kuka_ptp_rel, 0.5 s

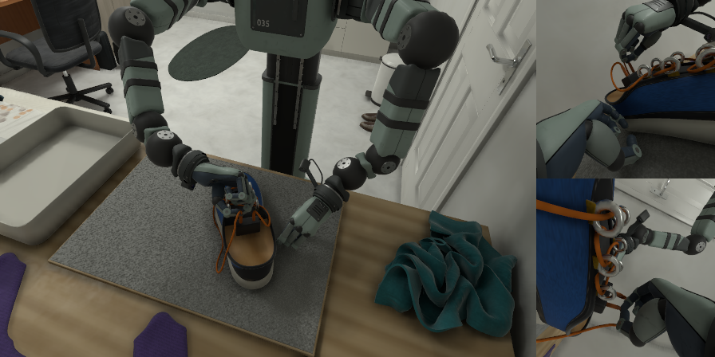R joints 85 13 51 61 -34 -23 -142, 624 88 140, 70 59 -40, -52 81 27, 0, tips 11 35 89, 16 41 91, 6 37 56, -9 35 49. L joints 99 22 5 92 -50 32 -42, 578 155 35, 33 -47 -82, -90 11 -43, 7, tips 15 -26 91, 15 -53 92, 6 -36 62, -8 -34 55. Torso joints 742. Base. Camera 939 224 582, -68 -19 -71, -30 95 3

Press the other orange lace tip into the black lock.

R: PTP_REL {A1 0.95, A2 1.03, A3 -0.54, A4 2.21, A5 -0.15, A6 0.81, A7 -0.32}
R: GRIP(12.6)
R: SET_thumb({thumb_x -0.7, thumb_y -8.4, thumb_z 1.3})
R: SET_index({index_x -1.2, index_y 13.2, index_z 0.7})
R: SET_middle({middle_x 0.4, middle_y -0.2, middle_z 0.6})
R: SET_ring({ring_x 0.0, ring_y -1.9, ring_z 4.2})
L: PTP_REL {A1 0.05, A2 -0.01, A3 -0.01, A4 0.12, A5 -0.02, A6 0.07, A7 -0.08}
L: GRIP(6.9)
